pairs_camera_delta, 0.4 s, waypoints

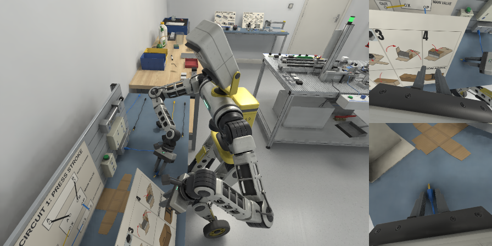R -141 254 981, -39 92 4, -83 -37 43, 24. L -68 270 650, -60 49 63, 30 -59 75, 24. Base. Camera 834, 2 -78 -62

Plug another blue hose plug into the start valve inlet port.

R: position x=-1 y=+1 z=+0 rotation rx=+0.0 ry=+0.0 rz=+0.0 grip=-24 | L: position x=+0 y=+0 z=+0 | base forward=+0 left=+0 turn_left=+0.0
